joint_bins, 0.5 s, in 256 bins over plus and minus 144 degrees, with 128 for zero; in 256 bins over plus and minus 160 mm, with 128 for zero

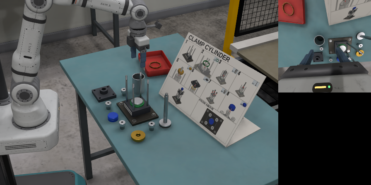R joints -3 11 98 0 72 -16, 533 21 183, 0 0 -100, 32 -95 0, 75. Torso joints 390. Camera 336 -1386 1027, 12 81 -58, 99 -14 0

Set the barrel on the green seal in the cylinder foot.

126 131 133 128 120 130 175 128
